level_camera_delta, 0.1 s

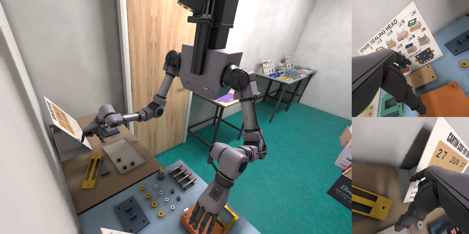R -452 678 802, -1 100 0, -100 -1 -2, 71, tips 15 -12 123, 26 105 125, 5 43 74, -11 40 66, -27 38 59. L 148 597 344, 0 100 0, 69 0 72, 96, tips 15 12 123, 26 -105 124, 5 -106 125, -16 -106 122, -40 -102 103. Base. Camera 795, 4 51 86, 100 -8 0

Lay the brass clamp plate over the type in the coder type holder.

R508505474501500501486t500512501i499491501m500500500r500500500l500500499 L500500500
